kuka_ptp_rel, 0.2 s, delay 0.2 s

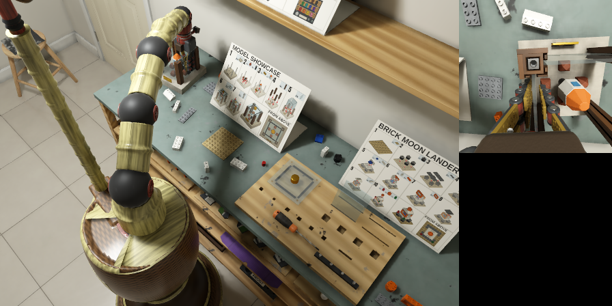R joints -46 55 15 43 0 66 -151, 598 580 83, 0 0 -100, -29 96 0, 14. Torso joints 216. Base. Camera -80 -640 1298, 35 47 -81, 79 -61 -1

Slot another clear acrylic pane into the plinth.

PTP_REL {A1 -0.26, A2 -2.38, A3 -2.24, A4 -0.37, A5 -0.01, A6 5.01, A7 0.52}
